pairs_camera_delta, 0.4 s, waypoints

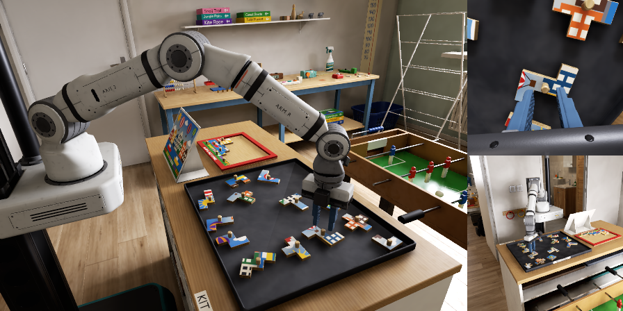R 230 172 743, 5 90 42, 81 21 -55, 28. Base. Camera 536, -5 -90 -42

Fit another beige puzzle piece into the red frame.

position x=+3 y=+21 z=+10
